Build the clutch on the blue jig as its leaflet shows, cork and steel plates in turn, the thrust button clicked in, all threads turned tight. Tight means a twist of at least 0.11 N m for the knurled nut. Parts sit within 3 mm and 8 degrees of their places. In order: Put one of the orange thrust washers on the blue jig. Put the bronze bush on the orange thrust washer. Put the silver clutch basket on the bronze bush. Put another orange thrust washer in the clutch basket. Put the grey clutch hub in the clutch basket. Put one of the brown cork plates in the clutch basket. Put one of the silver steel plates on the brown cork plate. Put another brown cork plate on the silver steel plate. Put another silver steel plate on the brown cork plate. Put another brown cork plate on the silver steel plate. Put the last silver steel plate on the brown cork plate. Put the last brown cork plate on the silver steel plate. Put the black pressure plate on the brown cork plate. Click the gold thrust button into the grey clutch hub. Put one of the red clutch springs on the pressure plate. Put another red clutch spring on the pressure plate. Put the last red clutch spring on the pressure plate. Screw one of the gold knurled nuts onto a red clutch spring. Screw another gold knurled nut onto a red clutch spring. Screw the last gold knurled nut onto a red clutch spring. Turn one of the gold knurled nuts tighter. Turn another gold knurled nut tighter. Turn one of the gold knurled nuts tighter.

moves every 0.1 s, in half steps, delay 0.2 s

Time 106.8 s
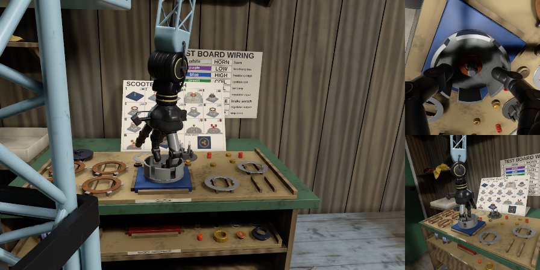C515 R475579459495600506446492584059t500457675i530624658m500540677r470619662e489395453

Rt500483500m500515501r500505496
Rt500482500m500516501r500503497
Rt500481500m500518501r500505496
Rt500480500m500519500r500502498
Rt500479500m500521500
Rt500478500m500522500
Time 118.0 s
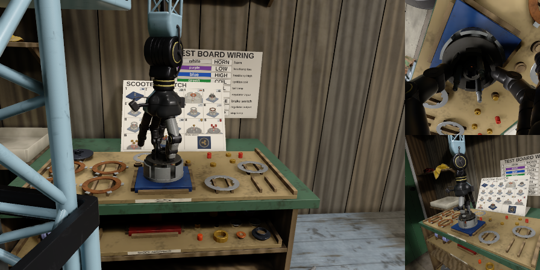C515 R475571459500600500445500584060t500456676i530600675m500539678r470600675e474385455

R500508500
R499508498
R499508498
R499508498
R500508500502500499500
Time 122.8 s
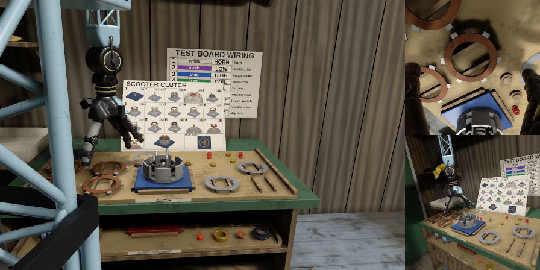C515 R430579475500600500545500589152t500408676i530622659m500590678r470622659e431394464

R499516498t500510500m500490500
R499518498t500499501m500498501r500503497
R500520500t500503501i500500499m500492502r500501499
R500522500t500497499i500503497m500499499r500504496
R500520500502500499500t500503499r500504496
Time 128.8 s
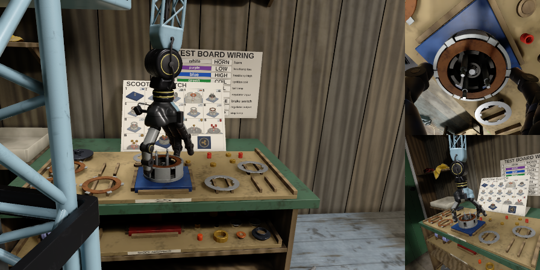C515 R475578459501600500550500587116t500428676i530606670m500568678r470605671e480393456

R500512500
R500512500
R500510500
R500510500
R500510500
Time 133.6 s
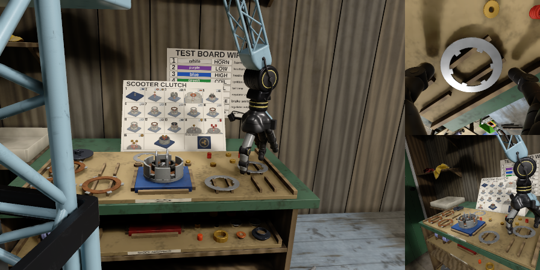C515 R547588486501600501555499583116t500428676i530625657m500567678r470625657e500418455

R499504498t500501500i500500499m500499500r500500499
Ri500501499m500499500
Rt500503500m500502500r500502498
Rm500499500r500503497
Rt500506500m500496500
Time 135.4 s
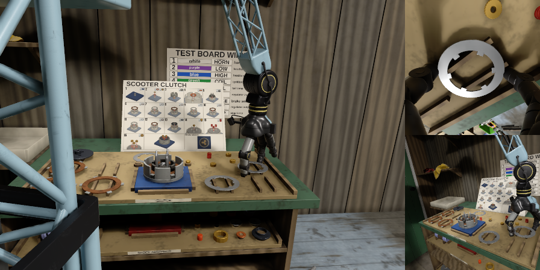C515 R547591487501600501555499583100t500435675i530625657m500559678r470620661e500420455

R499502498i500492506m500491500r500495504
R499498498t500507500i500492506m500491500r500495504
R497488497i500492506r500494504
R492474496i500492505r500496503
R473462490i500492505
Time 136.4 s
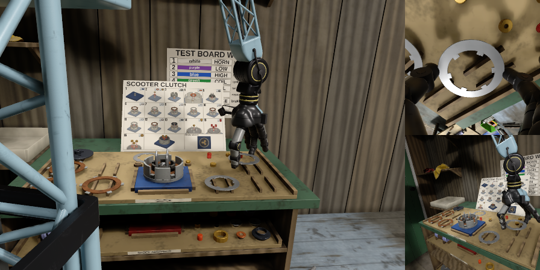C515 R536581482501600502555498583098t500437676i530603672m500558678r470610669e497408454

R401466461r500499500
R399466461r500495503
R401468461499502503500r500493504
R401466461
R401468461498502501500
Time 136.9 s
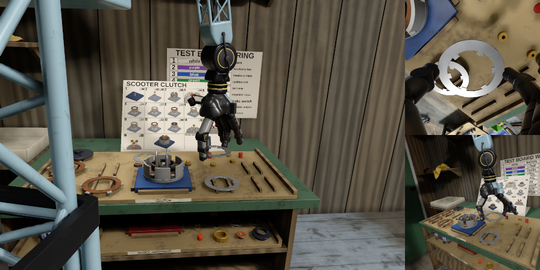C515 R511572473501600501557498582098t500437676i530600673m500558678r470607670e488392452

R399468461498502501500r500497502
R398476460
R403486462499502503500
R420508469
R442530477500502500500
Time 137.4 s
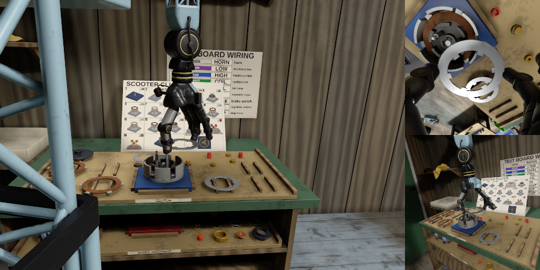C515 R485565463501600501559498581098t500437676i530600673m500558678r470601674e479381451

R468538487
R488534496
R499520498499500503500
R500510500
hold
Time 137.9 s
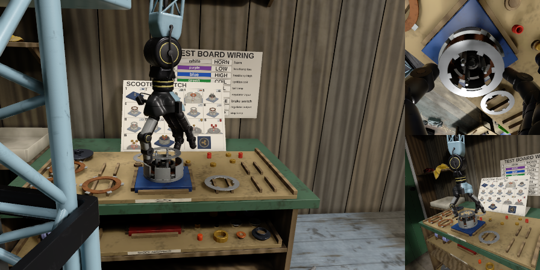C515 R475572459501600501560498580098t500437676i530600673m500558678r470600674e479386453

R500500500
hold
hold
R500502500
R500504500500502500500
R501508502
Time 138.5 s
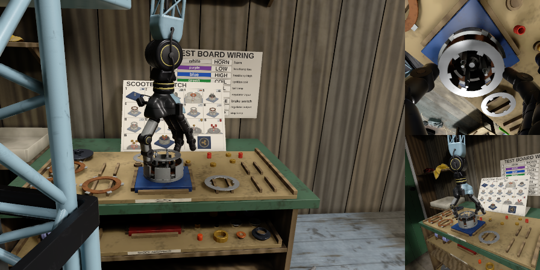C515 R475572459500600501560499580098t500437676i530600673m500558678r470600674e480387454

R501508502
R500506500
hold
hold
hold
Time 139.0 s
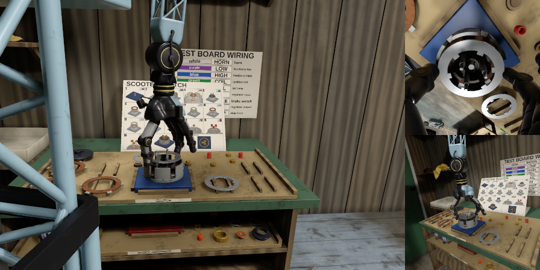C515 R475574460500600501561499580098t500437676i530600673m500558678r470600674e481389454

Rt500503500m500495500
R500498500t500501500m500500501
R500496500t500499500m500501500
R498494501
R495488497t500498500m500500499
R487480494t500498500m500501500
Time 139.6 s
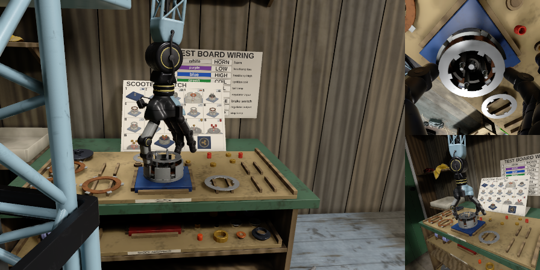C515 R475574460501600501561499580100t500436675i530600673m500560678r470600674e481389454

R468482487499496498500t500495500i500510494m500506500r500510494
R449490479499490498500t500493500i500515491m500509500r500515490
R429502471500484500500t500491500i500516490m500511500r500516490e482506508
R422506467500482500500t500492500i500513491m500509500r500515489e485514511
R414512463498480501500i500510492m500506500r500510492
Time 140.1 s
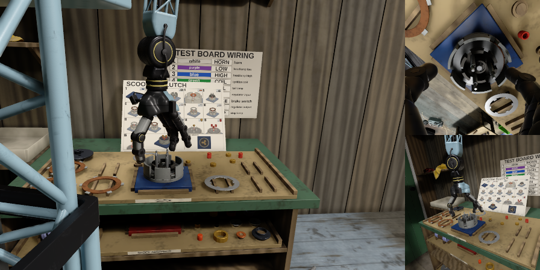C515 R469570457501600501558499581109t500432675i530608669m500564678r470608670e476385454

R410514464498480501500t500498500i500507494r500507494
R410516464499482503500i500505496
R417516464501482502500
R431518468500484500500
R442518477500486500500
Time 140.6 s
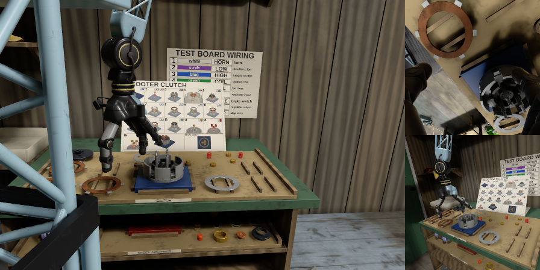C515 R447573449501600500544499590125t500424676i530623658m500573678r470624658e469390459

R459518484498492501500
R475516489
R490512495501498502500
hold
hold
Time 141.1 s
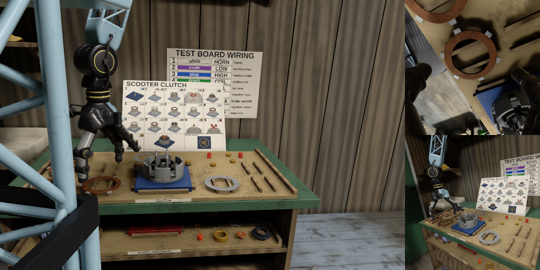C515 R434578443501600500535500594126t500424676i530625657m500573678r470625657e460397464

hold
R500514500
R500530500
R500546500502500499500e515554514
R500550500e517558513
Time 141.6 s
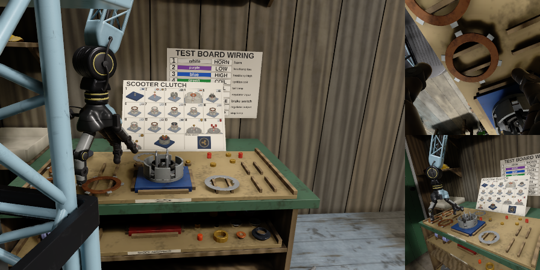C515 R433579443500600500534500594126t500424676i530625657m500573678r470625657e462399464

R500542500e514550510
R500530500e506536506
R500514500e505518503
Re506508500
hold
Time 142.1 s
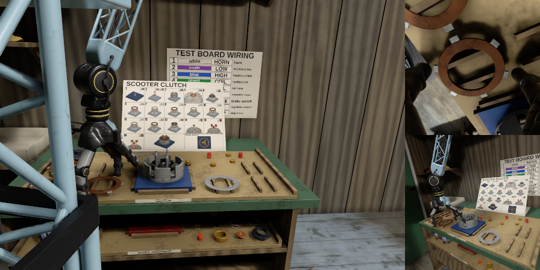C515 R433590443500600501534499594126t500424676i530625657m500573678r470625657e464411467

hold
Rt500503500m500499500
Rt500506500m500495500
hold
Rm500495500
Rt500498500m500499500
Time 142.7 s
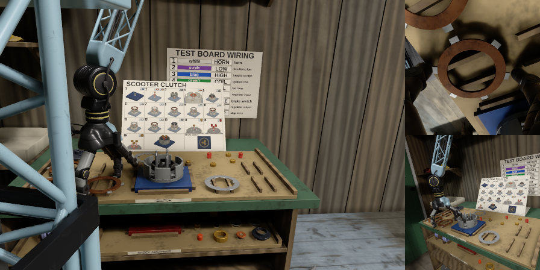C515 R433590443500600501534499594123t500426676i530625657m500572678r470625657e465412467

Rt500500501i500498501m500495501r500498501
Rt500502501i500494505m500493501r500495504
Rt500505501i500493506m500492501r500493506
R500496500i500492506r500492506
R500486500i500492506r500492506
R503472501i500492506r500492506
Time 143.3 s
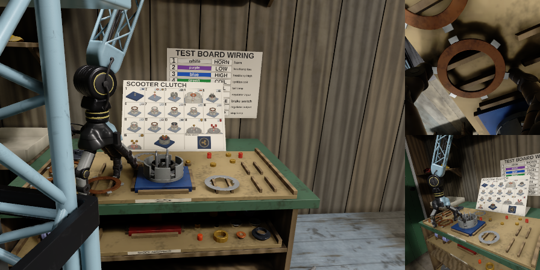C515 R433590443500600501534499594117t500427676i530620661m500567678r470620660e465412467

R509454503i500492505r500492505
R521442508r500493505
R541434516499502498500
R561432524499504498500i500498501r500497502
R578438533500504500500
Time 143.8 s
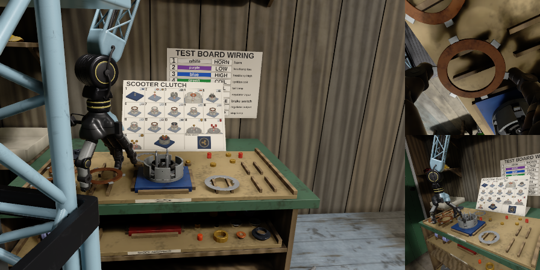C515 R435582444500600502534498594116t500428676i530608669m500567678r470608669e465402464

R589448534498504501500
R594454537498504501500
R595460538500504500500
R595474540500504500500
R592494537499504498500
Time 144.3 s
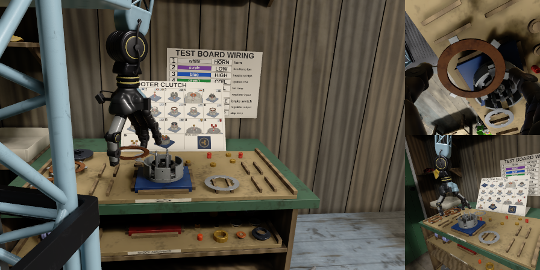C515 R455567451500600501537499593116t500428676i530606670m500567678r470605671e470383455

R569524530
R539546517
R519550506
R507536502502502499500
R500520500
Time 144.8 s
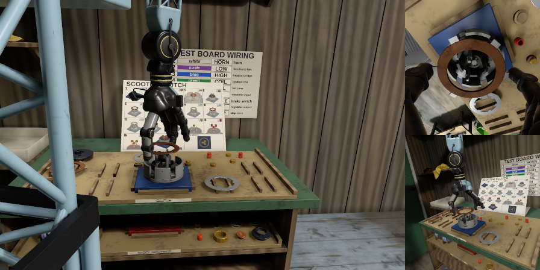C515 R474568459501600500539499592116t500428676i530606670m500567678r470605671e476383453

R497510499
hold
hold
hold
R500500500
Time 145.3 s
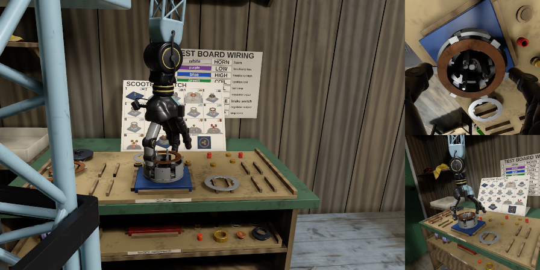C515 R475574459501600501540499592116t500428676i530606670m500567678r470605671e480389455

R501504502
R501508502
R500512500
R500512500
R500512500
R500510500
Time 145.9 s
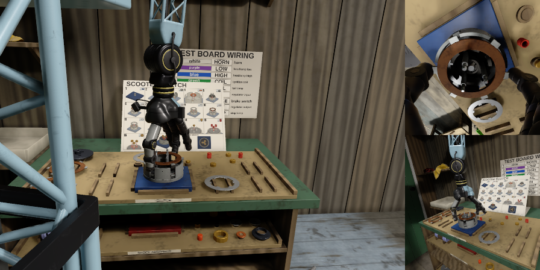C515 R475575460501600501540499592116t500428676i530606670m500567678r470605671e480390455

R500510500
R500510500
R500512500
R500512500
R500512500
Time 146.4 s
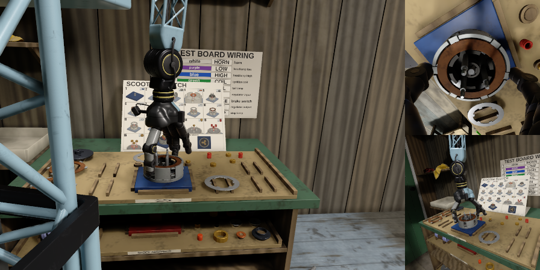C515 R475578460501600501540498592116t500428676i530606670m500567678r470605671e481393456

R500510500
R500506500
hold
hold
Rt500503500m500495500
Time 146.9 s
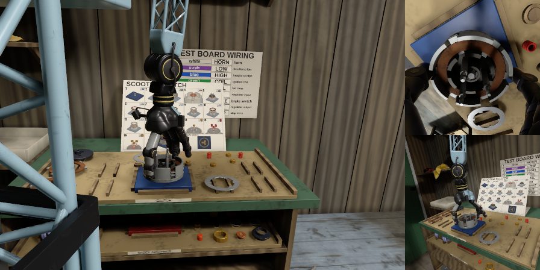C515 R475581460501600501540499592116t500428676i530606670m500567678r470605671e482396457

R500498500t500501500m500498500
R500496500t500499500m500501500
R500494500
R499482498t500499500m500501500
R502468499t500499500m500501500
R514450498t500497500i500503498m500504500r500504498
R530446496498502501500i500511493m500505500r500511493
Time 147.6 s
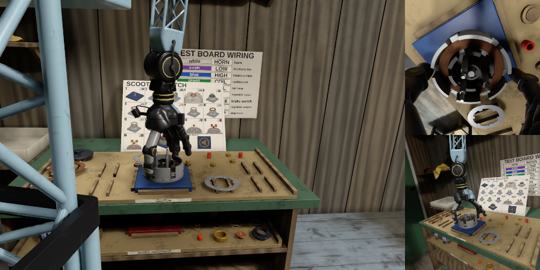C515 R475579460501600501540498592119t500426676i530606670m500569678r470605671e482395456

R561456493498506501500i500513491m500505500r500514490
R587478488498510501500i500512492r500511491
R603500487498510501500i500509493r500509492
R607514486500512500500i500506495r500506495
R603524487500512500500r500505496
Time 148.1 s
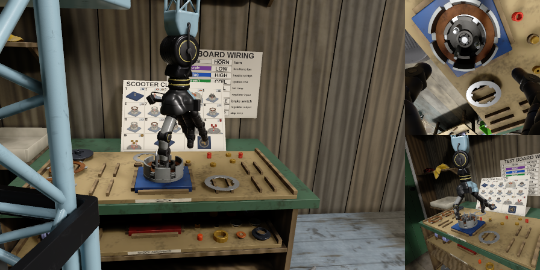C515 R488569458501600501544499590127t500424676i530620661m500574678r470619662e485384450

R599526487500512500500i500504496
R589526490498510501500
R575524490500508500500
R548524493500506500500
R528520497
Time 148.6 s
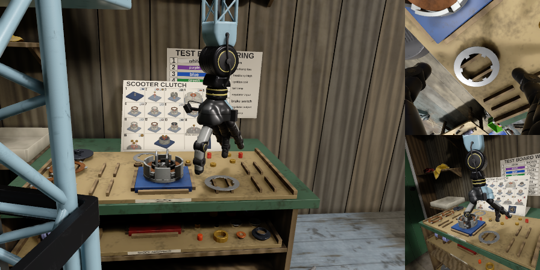C515 R513575454500600499553501585128t500423676i530622660m500574678r470625657e502390444

R513512500
R504506499
R502502499
hold
hold
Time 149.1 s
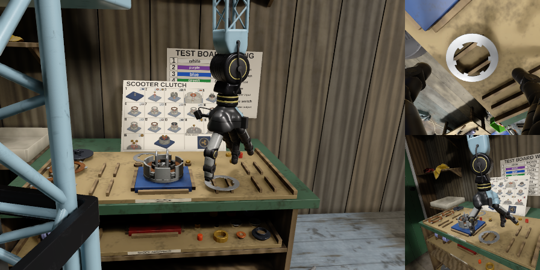C515 R519579453500600500554500584128t500423676i530622660m500574678r470625657e507394443

hold
R500508500t500502500i500503497m500499500
R500520500502502499500t500505500m500496500
R498532501t500505500
R499536498502500499500t500504500m500496500
R499538498t500503500m500496500
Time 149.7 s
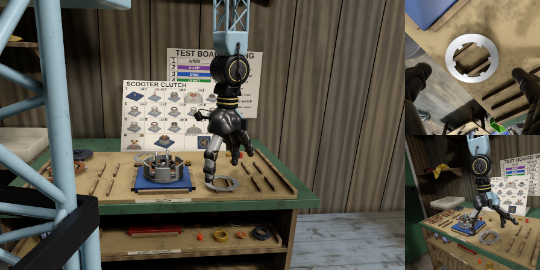C515 R519581453500600500555500584125t500425676i530621660m500573678r470625657e508396443

R499534498m500496500
R500528500502500499500t500502500
R500518500t500499500m500499500
R499510498t500503501i500501499m500494501r500496504
Rt500502500i500504496m500499500r500501500
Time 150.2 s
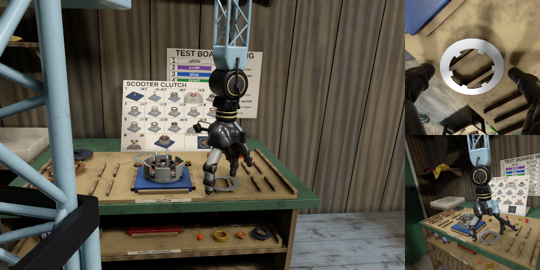C515 R519589453501600501555499584115t500429676i530621661m500567678r470625657e512405443

R498502501i500504497m500497500r500499501
Rt500505500i500501499m500495500r500497502
Ri500497502m500493500r500494505
Rt500507501i500493505m500493500r500493505
Rt500507501i500492506m500493500r500496503
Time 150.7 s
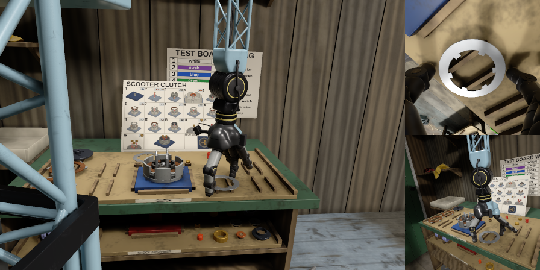C515 R519591453500600501555499584112t500430676i530622660m500565678r470622660e512406443

R500500500t500508501i500492506m500493500r500498502
R501498502i500492505
R501488502t500508500i500492505m500494500r500501499
R498474501t500507500i500493504m500494500
R491456499i500492504m500493500r500498501
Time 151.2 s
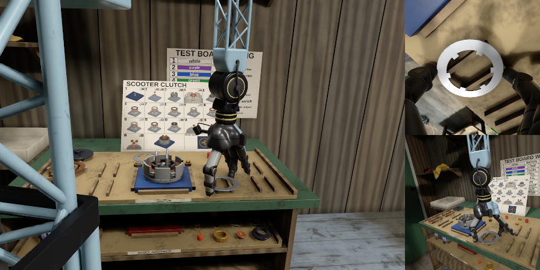C515 R519590453500600501555499584099t500434676i530611668m500557678r470612668e512406443

R480444502t500506500m500492500r500496502
R459436505500502500500r500495503
R437436508r500495503
R419442510500504500500m500493500r500495503
R409450511498504501500
